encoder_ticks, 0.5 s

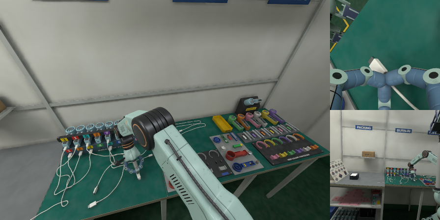R joints -13 52 74 4 78 9, 441 133 40, -53 -3 -85, 85 3 -53, 0, tips 0 -7 130, 8 4 132, -8 4 132. Torso joints 266. Base. Camera 50 169 731, 71 -38 -59, -47 -88 0
1900,2637,2890,2091,2931,2156,0,0,-7,130,8,4,132,-8,4,132,266,0,0,2048

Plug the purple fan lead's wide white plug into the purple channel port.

1883,2598,2919,2042,2916,2139,0,0,-3,128,0,0,126,1,0,126,266,0,0,2048
